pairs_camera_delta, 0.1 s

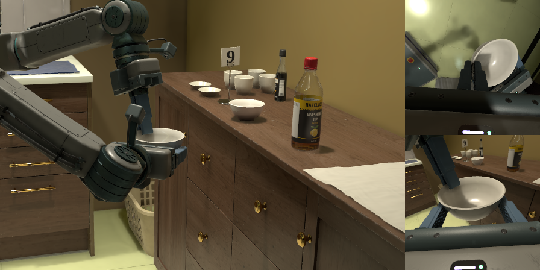R -82 28 1227, 26 -15 95, 96 10 -25, 83. L -107 -13 1257, 18 98 -2, 54 -12 -83, 4. Camera 447, 3 -96 -27

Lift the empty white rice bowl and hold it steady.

R: position x=+0 y=+0 z=+0 rotation rx=+0.0 ry=+0.1 rz=+0.1 grip=-6 | L: position x=+0 y=+0 z=+0 grip=+18
